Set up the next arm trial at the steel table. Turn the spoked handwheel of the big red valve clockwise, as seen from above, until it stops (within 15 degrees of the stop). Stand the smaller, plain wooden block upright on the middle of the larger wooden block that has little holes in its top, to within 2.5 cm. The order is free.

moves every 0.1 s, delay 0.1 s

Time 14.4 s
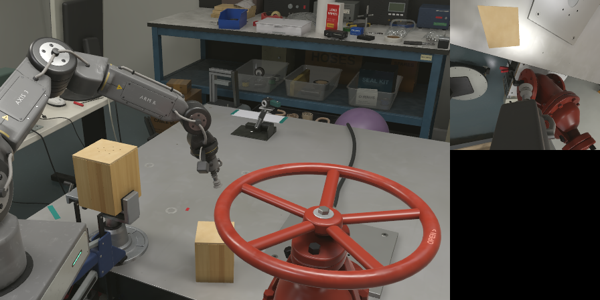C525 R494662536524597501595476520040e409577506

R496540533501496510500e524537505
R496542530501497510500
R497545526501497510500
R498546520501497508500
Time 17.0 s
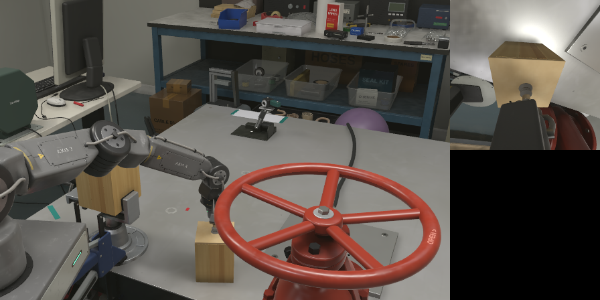C525 R492708553503600504596496527000e432617502

Re512491495
R500504499500500500500e513494494
Re513495493
Re511495493
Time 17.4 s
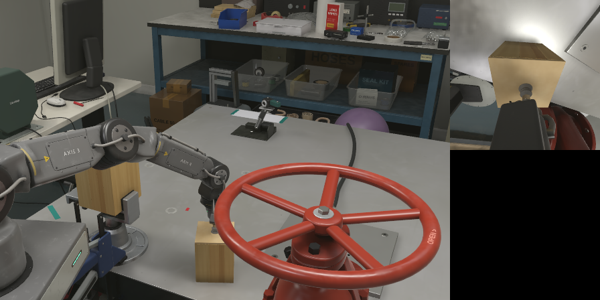C525 R492708553503600504596496527000e437614499

R500503499e512496493
R500502499e511495492
R500496499e509490494
R499488499
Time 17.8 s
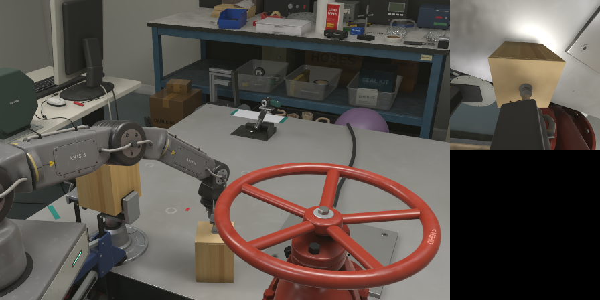C525 R492708553503600504596496527000e441611496

R497473502
R494460503
R490450505500501500500
R486447506500503500500
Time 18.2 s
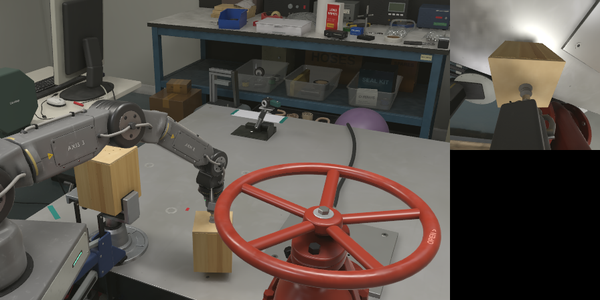C525 R491696553503600504596496527000e441601497

R482448507500505500500
R480451508500506500500
R479451509500506500500
R479451508500506500500
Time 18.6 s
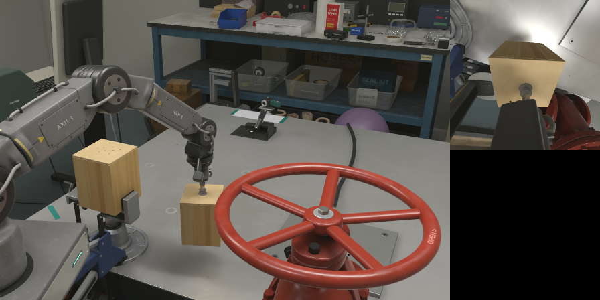C525 R483675557504600504598496519000e434582497

R478451508500506500500
R478451509500506500500
R478451508500505500500
R479451508500505500500e479476496
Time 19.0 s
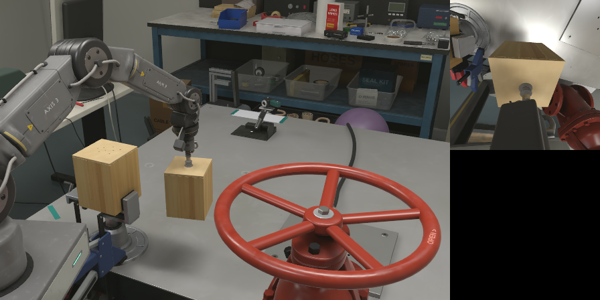C525 R473655561504600503599496510000e426568496

R478451508500506500500
R478452509500506500500
R477453509501506500500
R475454510501506500500
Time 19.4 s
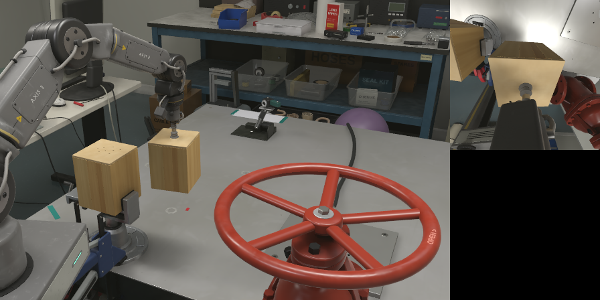C525 R464635564504600503600496501000e418558494

R469458512500506500500
R465464514500505500500
R460472515500505500500
R457479516500506500500
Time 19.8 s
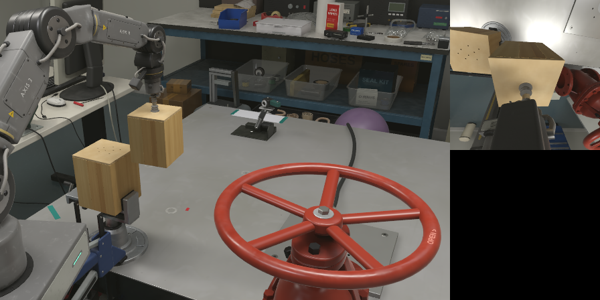C525 R450619570504600502600496492000e410553492

R454487517500505500500
R453492518
R452495518501501500500
R453497518e478508509
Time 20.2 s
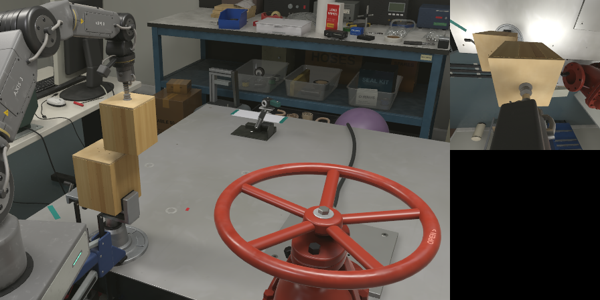C525 R430614578504600502599496486000e402553494

R457501516500500500500
R463504513
R476507509
R488509504
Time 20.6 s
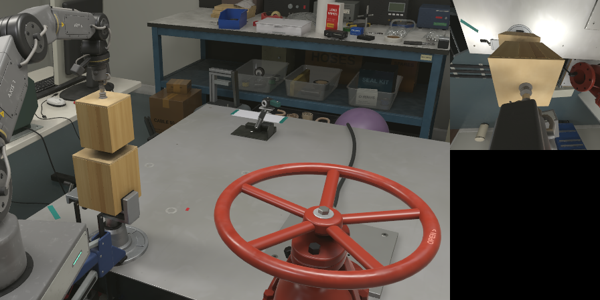C525 R412616585505600502599496486000e394557498

R496506501
hold
hold
hold
hold
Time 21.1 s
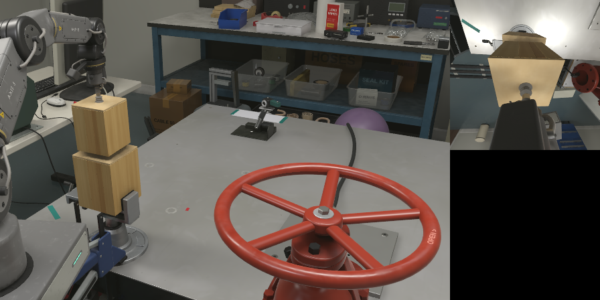C525 R410619586505600502599496486000e393559499

hold
R500498499
R500501500
R501502500
R501503499
R500503499
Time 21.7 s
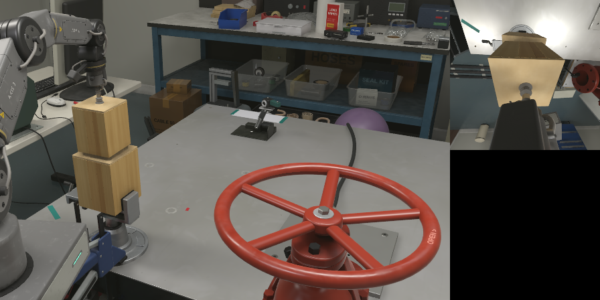C525 R411620586505600502599496486000e393559499

R499503499
R500503500
R500503500
R500504499
